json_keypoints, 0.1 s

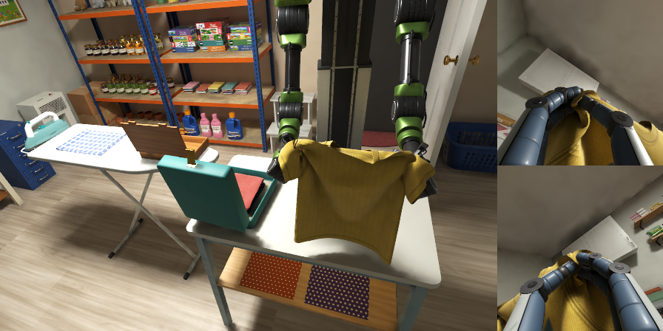R 734 -170 410, 71 0 71, 33 -89 -32, 0, tips 0 -10 144, 12 3 145, -12 3 145. L 776 108 408, 71 -10 70, -46 -82 35, 0, tips 0 4 144, 12 -8 146, -12 -8 146. Base. Camera 1398 -106 846, -78 -23 -58, -20 97 -12
{"right": {"points": [648.7, -170.1, 324.9, 730.4, -160.7, 412.9, 736.9, -178.5, 406.5], "thumb": [0.0, -10.5, 144.0], "index": [11.5, 2.7, 144.9], "middle": [-11.5, 2.6, 145.0]}, "left": {"points": [691.0, 120.0, 323.5, 771.2, 99.9, 411.0, 780.3, 116.3, 404.1], "thumb": [0.0, 3.5, 143.8], "index": [11.5, -7.8, 145.7], "middle": [-11.5, -7.5, 145.8]}, "base": [0.0, 0.0, 0.000]}

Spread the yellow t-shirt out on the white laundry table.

{"right": {"points": [646.6, -170.1, 325.8, 728.0, -160.6, 414.0, 734.5, -178.4, 407.7], "thumb": [0.0, 18.1, 126.9], "index": [11.5, -17.4, 132.6], "middle": [-11.5, -18.4, 132.9]}, "left": {"points": [688.8, 120.1, 324.5, 768.8, 100.0, 412.2, 778.0, 116.4, 405.3], "thumb": [0.0, -23.7, 125.3], "index": [11.5, 14.5, 134.1], "middle": [-11.5, 14.3, 134.2]}}
